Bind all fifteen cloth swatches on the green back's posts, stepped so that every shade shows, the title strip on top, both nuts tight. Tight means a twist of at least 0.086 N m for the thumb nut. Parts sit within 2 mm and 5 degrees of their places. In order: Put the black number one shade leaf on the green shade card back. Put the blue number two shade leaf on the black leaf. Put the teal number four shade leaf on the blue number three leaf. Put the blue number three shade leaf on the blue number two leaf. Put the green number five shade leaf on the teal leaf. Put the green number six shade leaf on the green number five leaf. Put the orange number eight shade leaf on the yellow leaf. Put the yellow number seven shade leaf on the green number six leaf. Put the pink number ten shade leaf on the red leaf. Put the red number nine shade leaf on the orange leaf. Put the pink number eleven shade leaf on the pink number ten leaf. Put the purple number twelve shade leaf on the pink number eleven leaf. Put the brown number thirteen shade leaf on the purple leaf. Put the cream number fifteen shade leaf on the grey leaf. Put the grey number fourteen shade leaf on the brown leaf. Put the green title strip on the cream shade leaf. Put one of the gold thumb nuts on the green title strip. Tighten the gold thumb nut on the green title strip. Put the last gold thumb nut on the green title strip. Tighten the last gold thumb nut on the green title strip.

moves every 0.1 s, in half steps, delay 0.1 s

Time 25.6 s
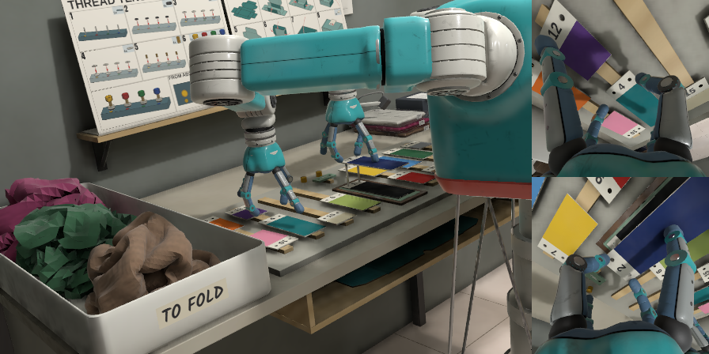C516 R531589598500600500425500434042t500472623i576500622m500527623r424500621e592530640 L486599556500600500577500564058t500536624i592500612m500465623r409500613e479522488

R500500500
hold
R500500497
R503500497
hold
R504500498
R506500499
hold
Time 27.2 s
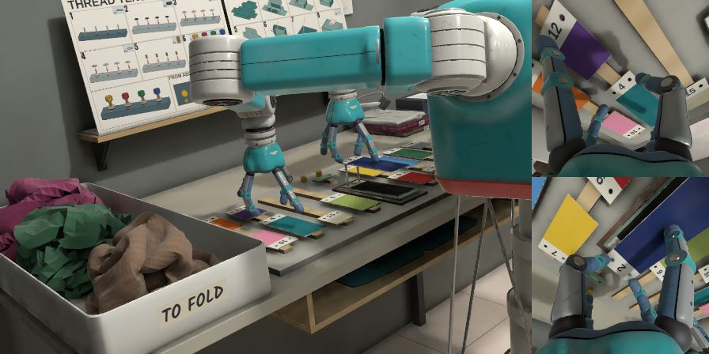C516 R531589599500600500425500434042t500472623i576500622m500527623r424500621e592530640 L486599556500600500577500564058t500536624i592500612m500465623r409500613e479522488

R503498497
hold
hold
hold
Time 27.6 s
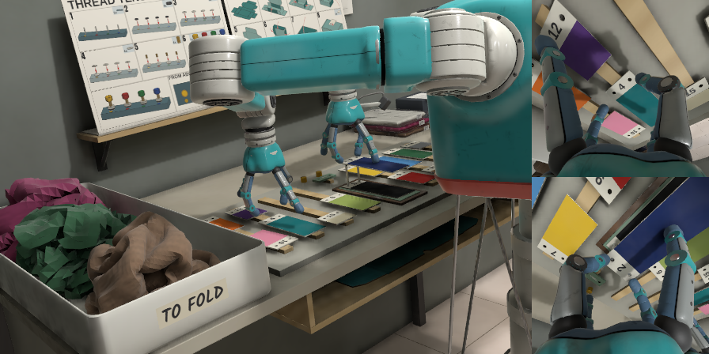C516 R532589598500600500425500434042t500472623i576500622m500527623r424500621e592530640 L486599556500600500577500564058t500536624i592500612m500465623r409500613e479522488

R501500498
R501504496
R500506497
R503504503
R503502503
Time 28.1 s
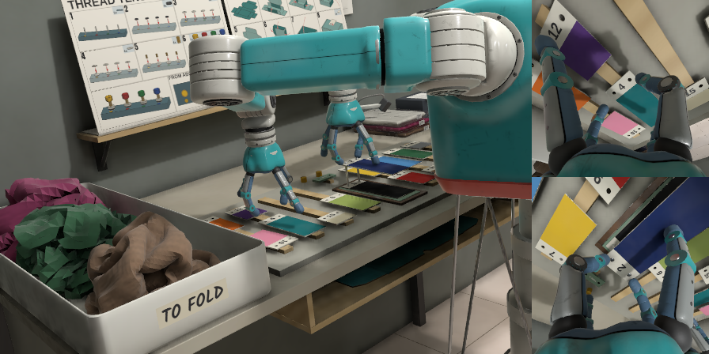C516 R531591598500600500425500434042t500472623i576500622m500527623r424500621e592531640 L486599556500600500577500564058t500536624i592500612m500465623r409500613e479522488

R499502502
R498502499
R503500497
R505502497
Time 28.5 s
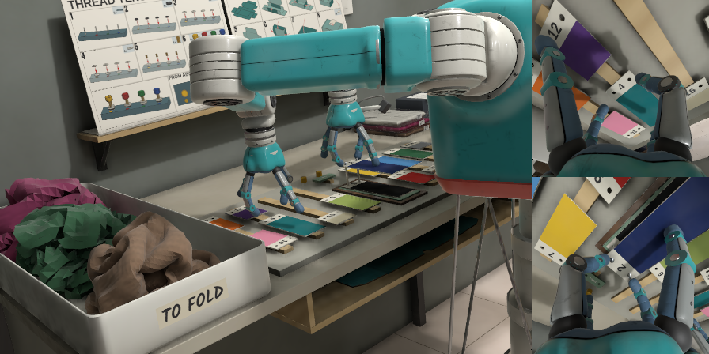C516 R532591598500600500425500434042t500472623i576500622m500527623r424500621e592531640 L486599556500600500577500564058t500536624i592500612m500465623r409500613e479522488

R501502498
hold
hold
R501498498
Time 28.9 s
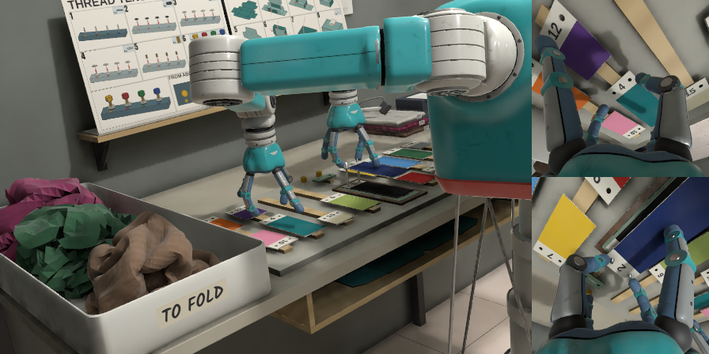C516 R532592598500600500425500434042t500472623i576500622m500527623r424500621e592532640 L486599556500600500577500564058t500536624i592500612m500465623r409500613e479522488

hold
hold
R501510498
R501524498e495506496
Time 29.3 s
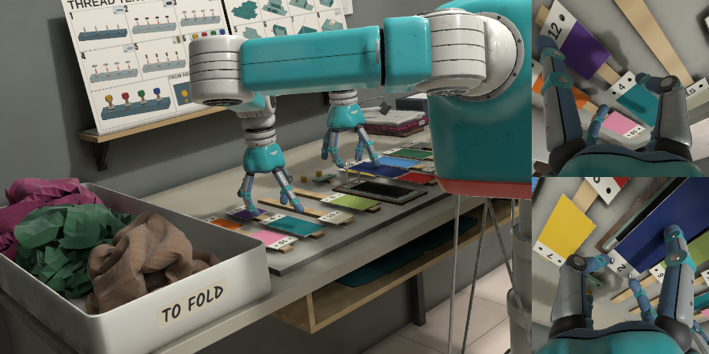C516 R532592598500600500425500434042t500472623i576500622m500527623r424500621e592532639 L486599556500600500577500564058t500536624i592500612m500465623r409500613e479522488

R500536500e498514496
R502540501
R503534500
R500522500
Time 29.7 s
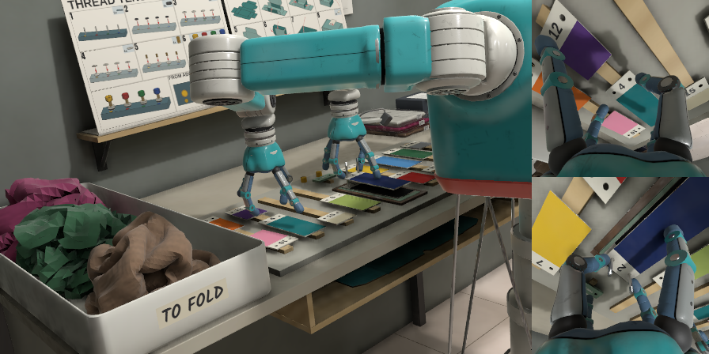C516 R532601598500600500425500434042t500472623i576500622m500527623r424500621e592536639 L486599556500600500577500564058t500536624i592500612m500465623r409500613e479522488

R500508500
hold
hold
R501498498 L500510500
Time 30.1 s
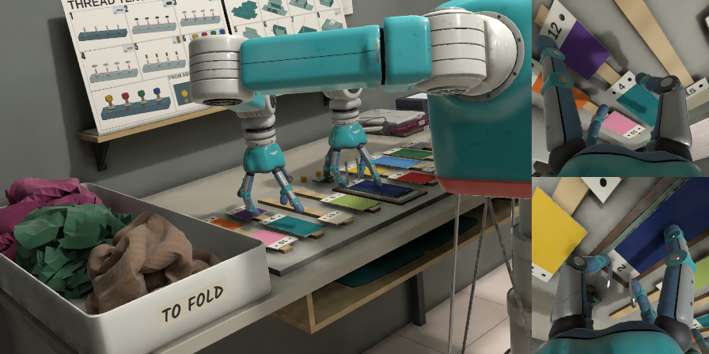C516 R532603598500600500425500434042t500472623i576500622m500527623r424500621e592537639 L486599556500600500577500564058t500536624i592500612m500465623r409500613e479522488

Rt500509497i505500497m500487495r495500498 L500520500
Rt500500499i512500493m500499499r487500493 L501520498
R501494498t500494500i519500487m500507500r483500490 L501514498
R501478498t500492500i515500491m500509500 L501508498
